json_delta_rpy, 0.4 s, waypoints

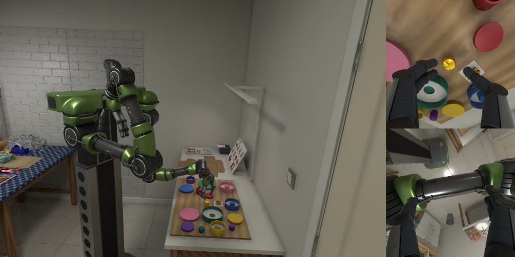R 272 -206 1459, 0 0 -100, 100 0 0, 126, tips 0 -75 146, 12 74 147, -12 74 147. L 428 429 886, 0 0 -100, 33 94 0, 49, tips 0 33 146, 12 -33 147, -12 -32 147. Base. Camera 1042 -834 1742, -49 83 -27, 85 52 4

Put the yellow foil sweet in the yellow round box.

{"right": {"position": {"x": -0.7, "y": 0.2, "z": 0.2}, "rotation": {"roll": 0.0, "pitch": -0.1, "yaw": 0.0}}, "left": {"position": {"x": 6.2, "y": -5.8, "z": -14.1}, "rotation": {"roll": -0.1, "pitch": -0.1, "yaw": -0.4}, "thumb": {"thumb_x": 0.0, "thumb_y": 0.1, "thumb_z": 0.0}, "index": {"index_x": 0.0, "index_y": -0.1, "index_z": -0.1}, "middle": {"middle_x": 0.0, "middle_y": -0.1, "middle_z": -0.1}}, "base": {"forward": -0.1, "left": 0.4, "turn_left": 0.0}}
